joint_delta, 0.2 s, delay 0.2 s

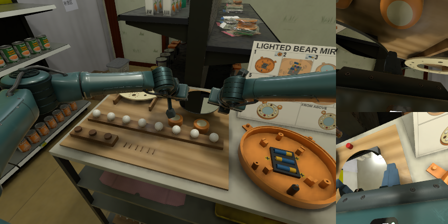R joints 106 8 -124 79 -118 48 95, 647 -23 79, 70 4 -71, -3 -100 -9, 0. L joints 84 36 -93 90 -132 58 69, 645 150 75, 69 -6 -72, 1 100 -8, 0. Torso joints 309. Base. Head 17 39. Camera 111 25 448, 74 23 -63, 30 -96 0

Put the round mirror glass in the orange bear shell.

R500499502502499497501501 L501499502502502496499503 B500494500 E500500
